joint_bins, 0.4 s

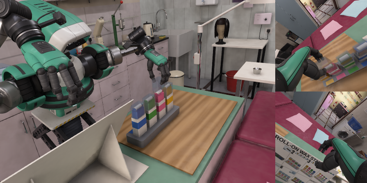R joints 113 57 -51 99 77 -107 35, 522 -281 359, 1 0 -100, 100 -1 1, 38, tips 15 20 125, 24 73 125, 6 73 126, -10 41 66, -21 39 59. L joints 116 66 -74 128 78 -90 60, 476 192 224, 1 0 -100, -100 1 -1, 28, tips 14 -26 124, 23 -69 125, 6 -69 125, -10 -43 56, -22 -41 51. Torso joints 160. Base. Camera 929 -510 546, -58 71 -40, 79 60 -9

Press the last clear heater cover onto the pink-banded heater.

128 128 128 128 128 128 128 100 128 128 128 128 128 128 128 128 128 128 128 128 128 128 128 124 130 126 131 124 131 130 35 128 128 128 128 128 128 128 128 128 128 128 128 128 128 128 128 128 128 128
